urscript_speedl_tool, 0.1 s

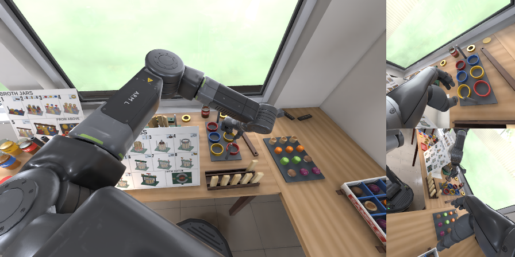R 561 300 144, 0 100 0, -80 0 60, 96, tips 15 -12 123, 21 106 124, 4 106 125, -13 107 122, -28 104 102. L 173 478 391, 0 100 0, 38 0 -92, 24, tips 15 -27 124, 23 -67 126, 6 -66 125, -10 -40 67, -21 -39 60. Base. Head 27 48. Camera 685, 0 75 67, 100 0 0

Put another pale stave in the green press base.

speedl(in_tool([0.000, 0.000, 0.000, 0.00, 0.00, 0.00]), a=5) # right
rq_move(0) # right
set_thumb([0.000, 0.000, 0.000]) # right
set_index([0.000, 0.000, 0.000]) # right
set_middle([0.000, 0.000, 0.000]) # right
set_ring([0.000, 0.000, 0.000]) # right
set_little([0.000, 0.000, 0.000]) # right
speedl(in_tool([0.147, 0.204, 0.120, 0.00, -0.04, 0.58]), a=5) # left
rq_move(190) # left
set_thumb([0.000, 0.000, 0.000]) # left
set_index([0.000, 0.000, 0.000]) # left
set_middle([0.000, 0.000, 0.000]) # left
set_ring([0.000, 0.000, 0.000]) # left
set_little([0.000, 0.000, 0.000]) # left
set_base([0.000, 0.000, 0.00])
set_head([0.00, 0.00])
